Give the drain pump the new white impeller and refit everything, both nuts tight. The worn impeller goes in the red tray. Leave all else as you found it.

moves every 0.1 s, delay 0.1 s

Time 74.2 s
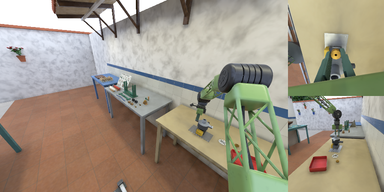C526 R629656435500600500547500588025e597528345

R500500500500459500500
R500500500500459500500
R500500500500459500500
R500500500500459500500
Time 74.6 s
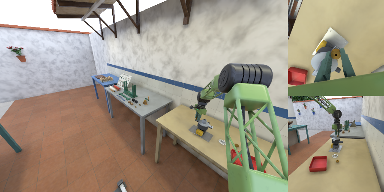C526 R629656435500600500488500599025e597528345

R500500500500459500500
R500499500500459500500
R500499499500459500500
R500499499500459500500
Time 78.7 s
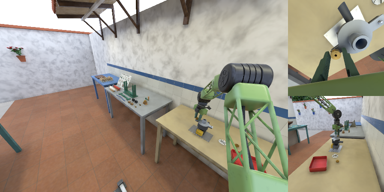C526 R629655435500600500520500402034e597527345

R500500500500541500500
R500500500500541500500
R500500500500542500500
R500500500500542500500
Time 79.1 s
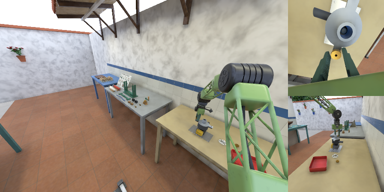C526 R629655435500600500460500408034e597527345

R500500500500542500500
R500500500500542501500
R500500500500541501500
R500500500499541500500
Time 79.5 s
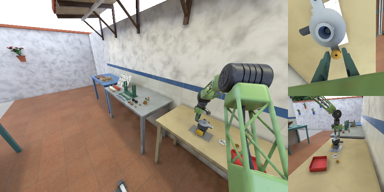C526 R629655435500600500414500449034e597527345

R500500500499542500500
R500500500500542500500
R500500500500542500500
R499499500500542500500
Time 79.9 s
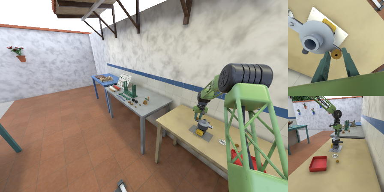C526 R629655435500600500400500508034e597528345

R500501500500541500500
R500500500500541500500
R500500500500542500500
R500500500500542500500
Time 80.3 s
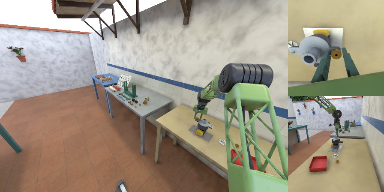C526 R629655435500600500423500564034e597527345

R500500500500542500500
R500500500500542500500
R500500500500541500500
R500500500500541500500
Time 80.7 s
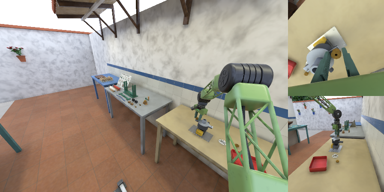C526 R629655435500600500475500597034e597527345

R500500500500542500500
R500500500500542500500
R500500500500542500500
R500500500500542500500
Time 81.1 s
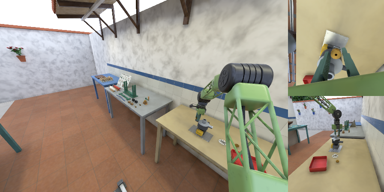C526 R629655435500600500535500594034e597527345

R500500500500542500500
R500500500500541500500
R500500500500541500500
R500500500500533500500
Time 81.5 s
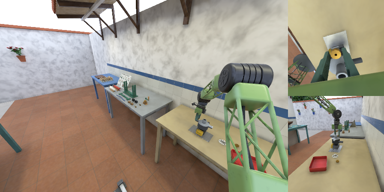C526 R629655435500600500583500556034e597527345

R500500500500522500500
R500500500500512500500
hold
hold
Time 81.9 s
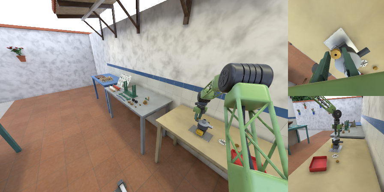C526 R629655435500600500597500523034e597527345

R500500500500499500488
hold
hold
hold
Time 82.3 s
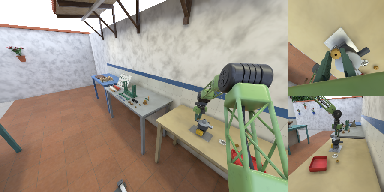C526 R629655435500600500597500523025e597527345

hold
R500500500500488500496
R500500500500472500500
R500500500500462500500
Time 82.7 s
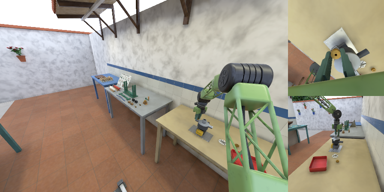C526 R629655435500600500594500535025e597527345

R500500500500459500500
R500500500500459500500
R500500500500459500500
R500500500500459500500
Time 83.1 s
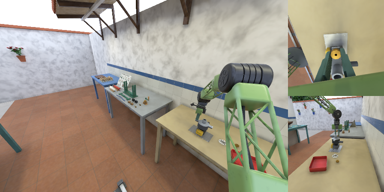C526 R629655435500600500558500582025e597527345

R500500500500459500500
R500500500500459500500
R500500500500459500500
R500500500500459500500
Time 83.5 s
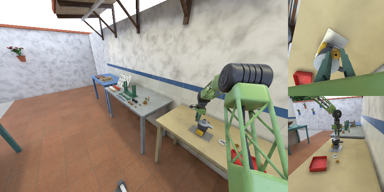C526 R629655435500600500501500600025e597527345

R500500500500460500500
R500500500500460500500
R500500499500459500500
R500500499500459500500
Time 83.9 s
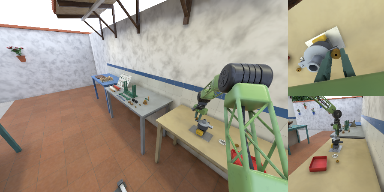C526 R629655435500600500445500583025e597528345

R500500499500459500500
R500500499500459500500
R500500499500459500500
R500500499500459500500
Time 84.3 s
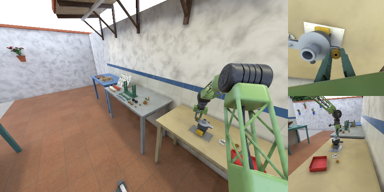C526 R629655435500600500407500537025e597527345

R500500499500459500500
R500500499500459500500
R501500499500459500500
R501500499500459500500
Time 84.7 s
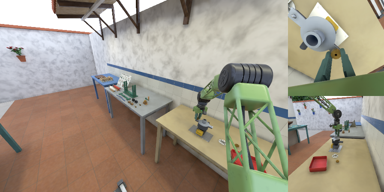C526 R629655435500600500403500478025e597527345

R501500499500459500500
R501500499500459500500
R501500499500459500500
R501500499500459500500
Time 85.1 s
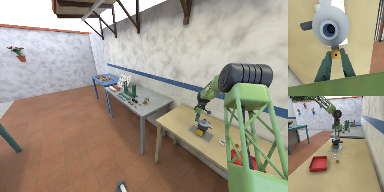C526 R629655435500600500433500426025e597527345

R501500499500459500500
R501500499500459500500
R501500499500459500500
R501500500500459500500
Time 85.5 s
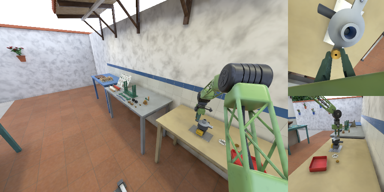C526 R628655435500600500487500401025e597527345

R501500500500460500500
R501500500500460500500
R502500500500459500500
R502500500500459500500
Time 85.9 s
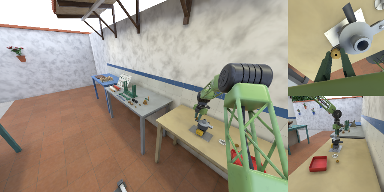C526 R628655435500600500545500411025e597527345

R501500500500459500500
R501500500500465500500
R501500500500481500500
R501500500500494500500
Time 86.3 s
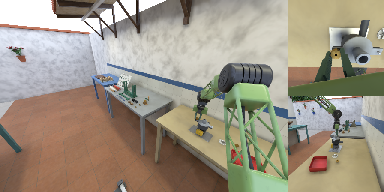C526 R628655435500600500584500446025e597527345

hold
hold
R501500500500501500510
R501500500500501500509
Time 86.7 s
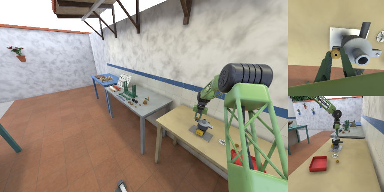C526 R628655435500600500585500448025e597527345

hold
hold
R500500500500506500500
R500500500500522500500
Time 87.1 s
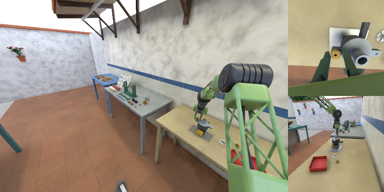C526 R629655435500600500585500447034e597527345

R500500500500536500500
R500500500500541500500
R500500500500541500500
R500500500500541500500
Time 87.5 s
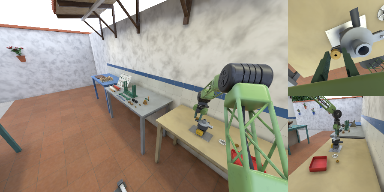C526 R629655435500600500548500412034e597527345

R500500500500542500500
R500500500500542500500
R500500500500541500500
R500500500500541500500
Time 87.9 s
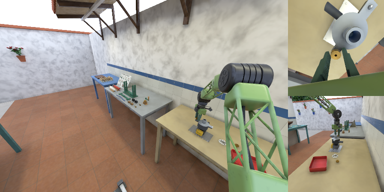C526 R629655435500600500489500401034e597527345

R500500500500541500500
R500500500500541500500
R500500500500542500500
R500500500500542500500
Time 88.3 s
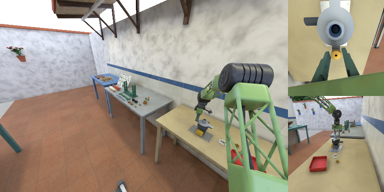C526 R629655435500600500434500425034e597527345

R500500500499541500500
R500500500499541500500
R500500501500541500500
R500499500501542500500
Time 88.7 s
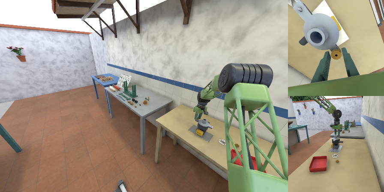C526 R629655435500600500403500477034e597527345

R500500500500542500500
R500500500500541500500
R500501500500541500500
R500500499500541500500
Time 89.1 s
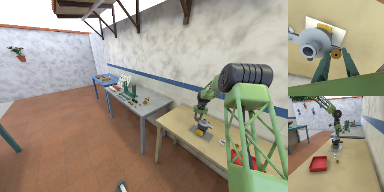C526 R629655435500600500407500537034e597527345

R500500500500541500500
R500500501500542500500
R500500500500542500500
R500500500500537500500
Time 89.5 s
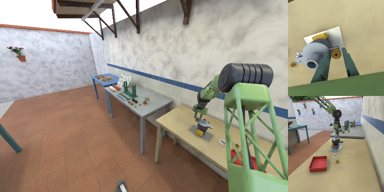C526 R629655435500600500445500584034e597527345

R500500500500526500500
R500500500500515500500
R500500500500507500500
hold
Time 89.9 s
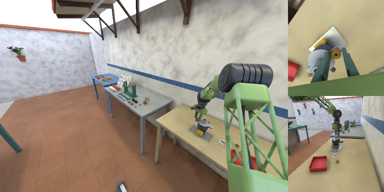C526 R629655435500600500477500597034e597527345

hold
R500500500500500500481
hold
hold
hold
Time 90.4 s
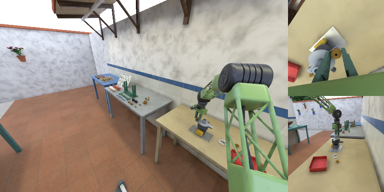C526 R629655435500600500478500597026e597527345

hold
hold
R500500500500493500500
R500500500500478500500
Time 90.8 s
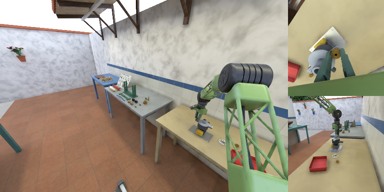C526 R629655435500600500478500597025e597527345

R500500499500465500500
R500500499500459500500
R500500499500458500500
R500500499500459500500
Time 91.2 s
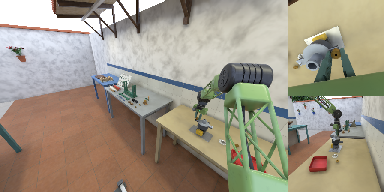C526 R629655435500600500438500579025e597527345

R500499499500459500500
R500499499500459500500
R500499499500458500500
R500499499500458500500
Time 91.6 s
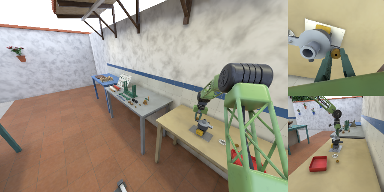C526 R629655435500600500404500529025e597527345

R500499499500459500500
R501499499500459500500
R501499499500458500500
R501499499500458500500
